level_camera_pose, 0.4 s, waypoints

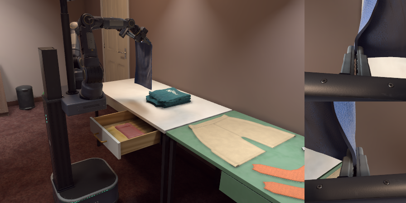R -21 180 1865, 65 64 42, 54 -77 35, 3. L -151 157 2070, 84 54 -8, -53 77 -36, 3. Base. Camera 1491, 1 33 94, 100 -2 0
R495545716565564542554423535003 L462539767584554492447577464003 B500500500

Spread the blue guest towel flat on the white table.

R495545716565564542554423535000 L463539767584554492447577465001 B494608499
